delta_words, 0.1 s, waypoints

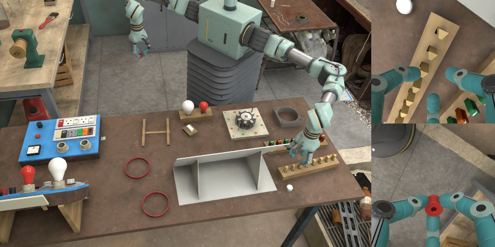R -238 904 1351, 0 100 -1, -99 0 -15, 17, tips 0 -15 146, 14 9 146, -15 8 146. L 490 1007 746, 0 100 1, -94 -1 33, 38, tips 0 27 147, 23 -13 146, -24 -13 146. Base. Camera 1903, 0 73 68, 100 -1 0

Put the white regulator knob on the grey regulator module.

R right 0 cw 1 close 14t501509495i486492493m510495495 L left 33 down 5 near 75 tipnear 1 cw 1 close 1t500501499i500500500m500500500 B500500500
